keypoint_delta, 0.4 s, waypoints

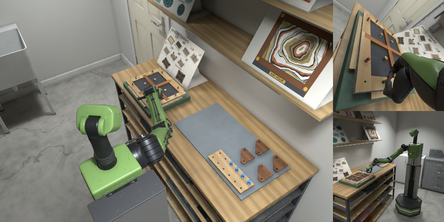R -119 1224 1352, 22 97 8, 2 -8 100, 0, tips 17 36 106, 19 54 108, 6 45 63, -10 43 56. Base. Camera 1294, -4 70 72, 100 6 0

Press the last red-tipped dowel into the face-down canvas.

R500502500500501499500501499t501512494i502489492r500500500 B500500500
